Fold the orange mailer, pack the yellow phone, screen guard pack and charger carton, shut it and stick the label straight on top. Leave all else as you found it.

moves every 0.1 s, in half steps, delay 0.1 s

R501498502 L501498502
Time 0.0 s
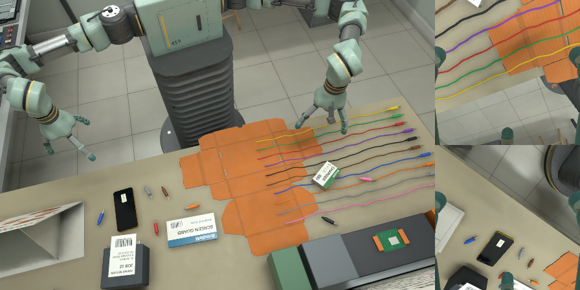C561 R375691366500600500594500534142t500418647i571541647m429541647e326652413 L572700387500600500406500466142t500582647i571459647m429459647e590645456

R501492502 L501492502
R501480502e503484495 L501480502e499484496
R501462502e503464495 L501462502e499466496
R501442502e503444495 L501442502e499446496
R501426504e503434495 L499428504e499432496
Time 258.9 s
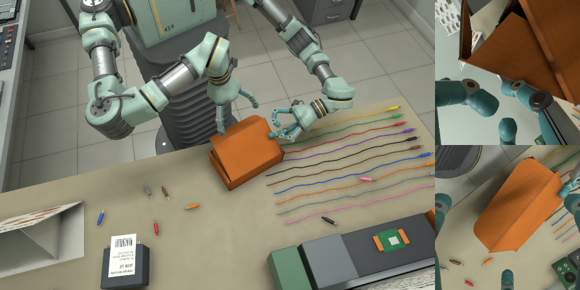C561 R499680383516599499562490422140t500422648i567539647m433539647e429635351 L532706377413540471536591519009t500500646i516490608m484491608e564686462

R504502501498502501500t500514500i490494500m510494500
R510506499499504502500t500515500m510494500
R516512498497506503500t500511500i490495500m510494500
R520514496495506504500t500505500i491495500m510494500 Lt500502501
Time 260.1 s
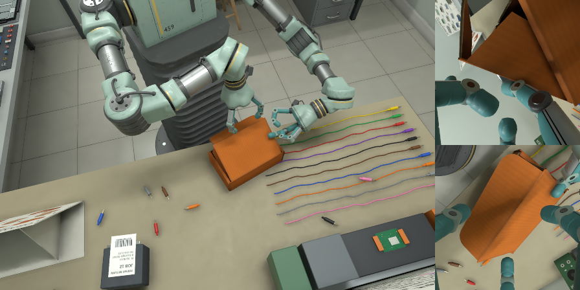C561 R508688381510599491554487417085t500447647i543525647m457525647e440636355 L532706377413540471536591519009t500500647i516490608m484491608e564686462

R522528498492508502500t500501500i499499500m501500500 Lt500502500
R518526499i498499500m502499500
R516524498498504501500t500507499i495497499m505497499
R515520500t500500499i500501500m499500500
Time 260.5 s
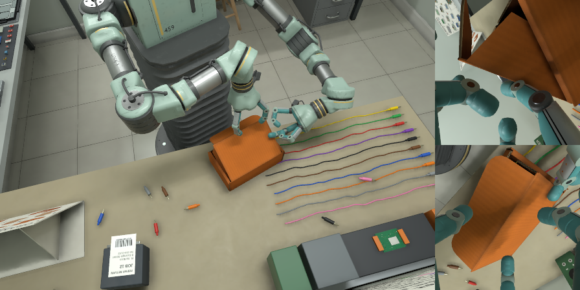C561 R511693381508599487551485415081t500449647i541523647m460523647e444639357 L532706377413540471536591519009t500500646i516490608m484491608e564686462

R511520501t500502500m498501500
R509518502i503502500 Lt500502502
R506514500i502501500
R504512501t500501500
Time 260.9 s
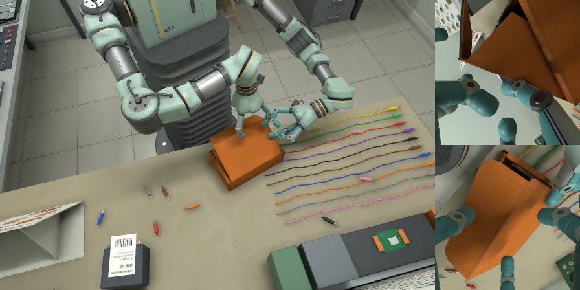C561 R513696381507599487550485415079t500451646i540524647m460523646e446641358 L532706377413540471536591519009t500500646i516490608m484491608e564686462

R504514499500500500500 Lt500502501
R502518499501500502500 L499496502
R499522498502500501500 L512492507501496498500
R499524498 L527488513500490494500
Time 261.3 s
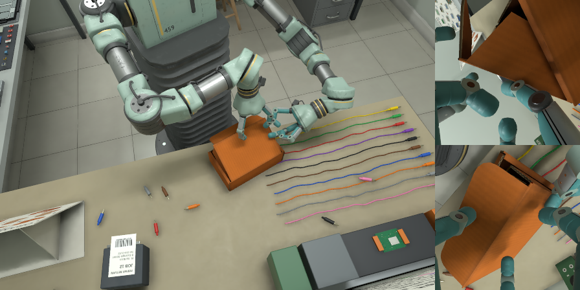C561 R515698381507599487550485415080t500452647i541524646m459524646e446643359 L532706377413540471536591519009t500500647i516490608m484491608e564686462

R498518499502500501500 L533496534498482484500
L526510555495476476500
L511528559496474470500t500500499
L492542552500476471500t500499499
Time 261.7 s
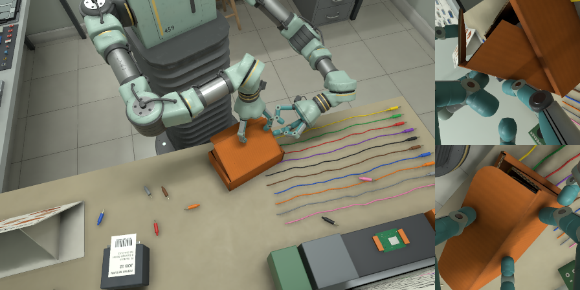C561 R515701380506599489550487415080t500451646i541525646m459524646e446645359 L537706381419547463541588522010t500502648i516490608m484491608e568688473

Rt500501500 L480548531502482477500
Ri501499500 L475552513504488484500t500499500
L480548502
Ri501498500m499499500 L485542498
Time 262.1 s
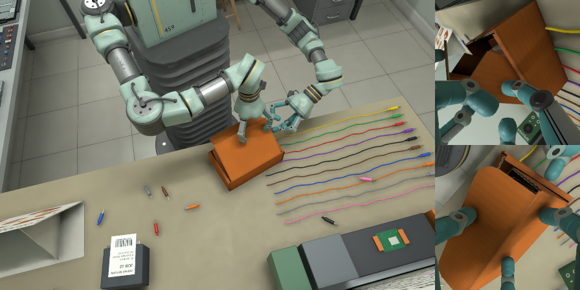C561 R515701380506599489550487415080t500452647i541525646m459524646e446645359 L536713386429555457549583526009t500501647i516490608m484491608e567691480

L491536498
L494532500
L494526502
Lt500506504
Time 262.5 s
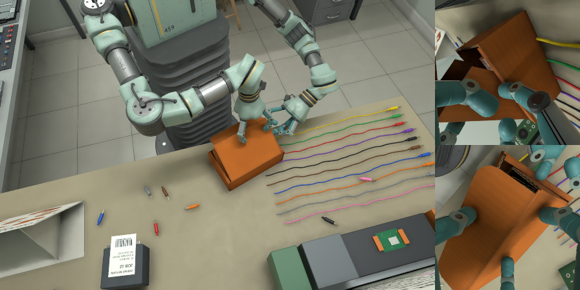C561 R515701380506599489550487414081t500452647i542524646m458524646e446645359 L535719386430556456549583527013t500493643i516490608m484491608e565694481

L494512502501500498500t500507505
Lt500508505
Lt500513508
Ri500498501m500500501 Lt500515508
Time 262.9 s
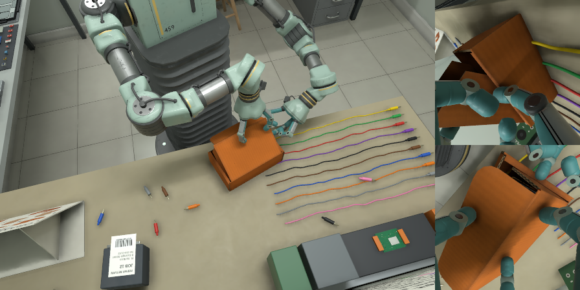C561 R515701380506599489550487414081t500452647i542524646m458524646e446645359 L535721386431557456550582527016t500490640i516490608m484491608e564694481

R498498501 Lt500517509
R501500496495500497500 L491510498t500518510
R504504491492500494500 L491514498t500515509
R508510483488500493500m501500499e499524504 Lt500517510
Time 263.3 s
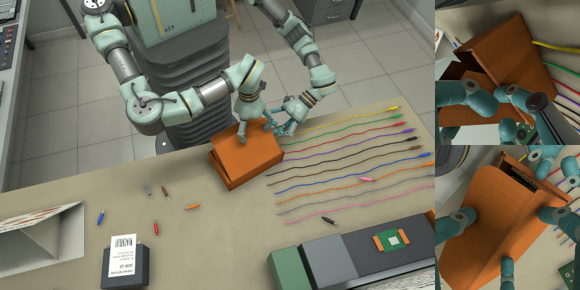C561 R515702380507599487550485415080t500452647i542523647m458524647e446646359 L535720386431556455550582527015t500491640i516490608m484491608e564694481

R510518478488500493500 Lt500518510
R512524476488500493500 Lt500519511
R510530478490500493500 Lt500521512
R505534488487500491500i500501499 Lt500523512
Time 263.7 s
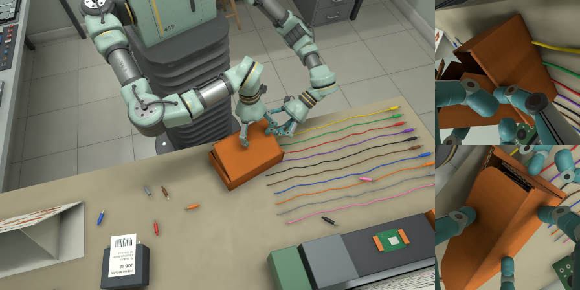C561 R517705377510598481550479416080t500451646i542523647m459524646e446650360 L535721386431556455550583527016t500490640i516490608m484491608e564694481

R499538496487500491500 Lt500527514
R495538504 Lt500529514
R492536509i500501500 Lt500528514
R491526507t500502500 Lt500529514
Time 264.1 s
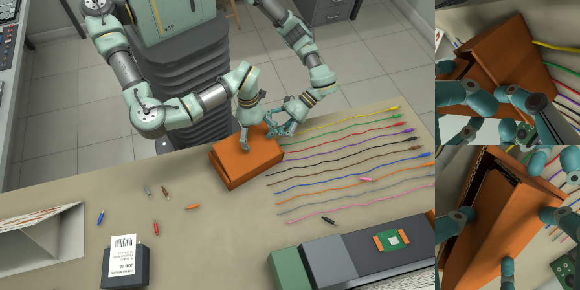C561 R517709376513596476549473417081t500451647i542524646m459524646e445654361 L535720386430556455549583527015t500491641i516490608m484491608e564694481

R493518506t500503500 Lt500531514
Rt500502500i499498500m501498500 Lt500532514
Rt500505500i494495500m506495500 Lt500533514
R498504499t500509499i490493499m510493499 Lt500535515
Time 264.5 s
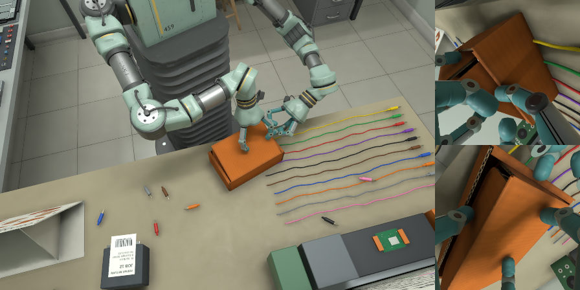C561 R517712377514596475549471417082t500449647i542526646m459525646e445656361 L535720386430556455549583527014t500492642i516490608m484491608e564694481

Lt500536515
Lt500537515
Rt500508499 Lt500538514
Rt500506500i496495500m504496500
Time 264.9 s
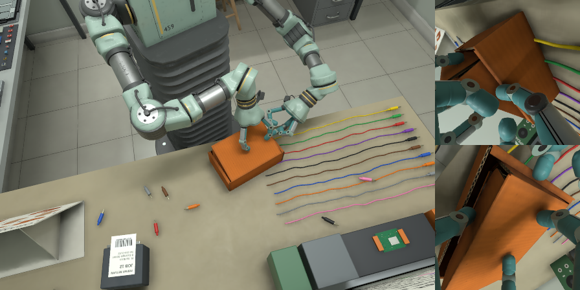C561 R517712377514596475548471418074t500452647i537524646m463524646e445656361 L535719386430556455549583527013t500493644i516490608m484491608e564694481

Rt500504500i498496500m502496500 Lt500539513
Rm501497500
R496502501505500503500t500502499i500497500m500498500
R490502503510500506500i500498500 Lt500539514
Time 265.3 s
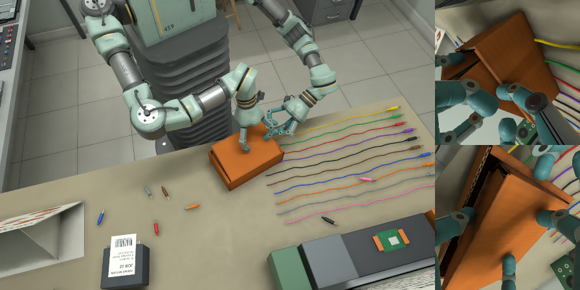C561 R517712377514596475548471417074t500453647i537524646m463523646e445656361 L535719386430556455549583527013t500494643i516490608m484491608e564694481

R487504504517500510500m499498500
R483506507525500516500t500503500i501497500
R482508509533500520500
R484510511535500521500t500503500i500497500 Lt500537513
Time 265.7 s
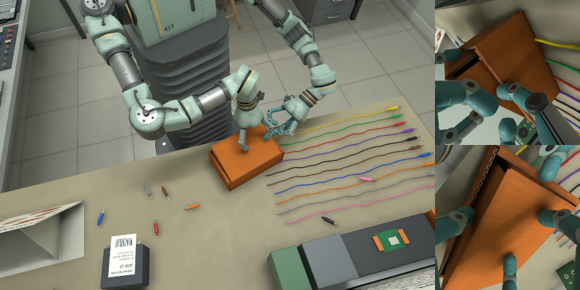C561 R515713378509598484550482415076t500452647i539525646m463524646e444656361 L535719386430556455549583526013t500494644i516490608m484491608e564694481

R488516510535500521500t500502500m498498501 Lt500540513
R492520509530500518500i501499501m497500501
R495524505525500514500t500498500i503499501m495501501 Lt500536513
R495520504m495501500
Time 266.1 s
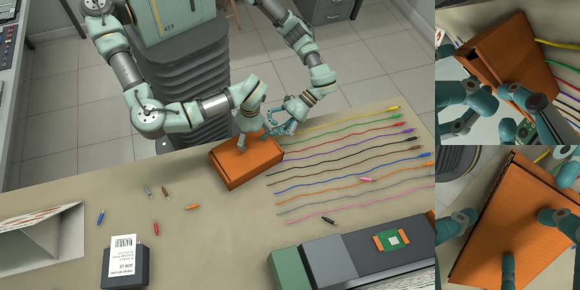C561 R514715380500600499550499414076t500454646i539525646m462524647e445656361 L535719386430556455549583526013t500494644i516490608m484491608e564694481

R497514503i504498500
R498506501505500503500i503499500m499501500
R498504501 Lt500535513
hold
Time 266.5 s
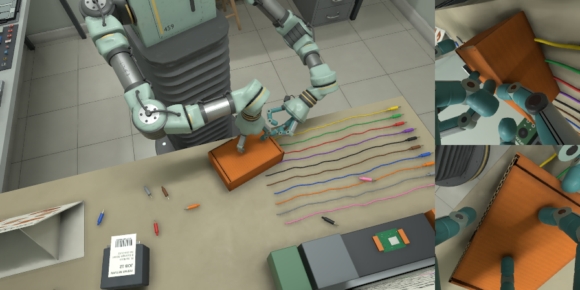C561 R513716380498600504550504414080t500452646i541524646m458524646e446657362 L535719386430556455549583527013t500494643i516490608m484491608e564694481

hold
R498482501e502492499 L493504498503502497500
R496458499t500504500i497497500m503498500e503478495 L497484497503504497500t500535513
R493430496t500512500i490494500m510494500 L501462496
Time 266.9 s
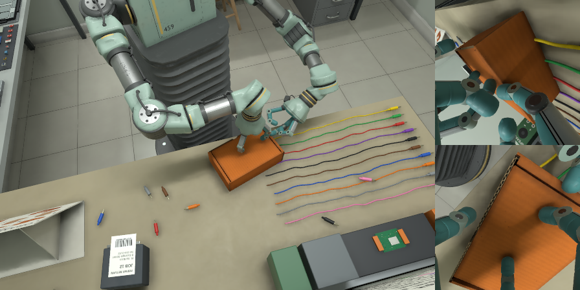C561 R513716380497600504550505414081t500452646i542524647m458525647e446657362 L535719386430556455549583527012t500495644i516490608m484491608e564694481

R484414488t500512500m510494500 L507446496505500495500t500534511
R459412472495502497500t500512500i489495500m510494500 L513434496511494488500t500528508
R429422456491504496500t500512500i489495500m510494500 L521426500517486479500t500525506
R400444441484508494500t500511500i489494500m511494500e401458451 L521420500523480473500t500491498
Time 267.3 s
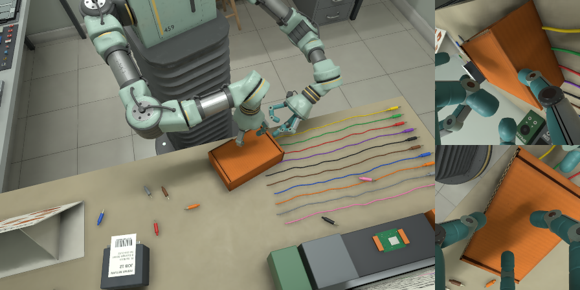C561 R511705378498600504550504413055t500466647i531518647m468518647e445649359 L536712385432559457552580529027t500528656i516490608m484491608e568690479

R380468430477512494500t500503499i496498499m504498499e381474453 L516420504527476470500t500474492
R370486423473514491500t500506498i492495497m509495497e366494459 L509424502531474468500t500472491
R369494419473516491500t500501500i499499500m501499500e362496466 L502426501531472468500t500485494
R368498417471516492500t500504499i496497499m504497499e356504474 L500430500531470470500t500492497
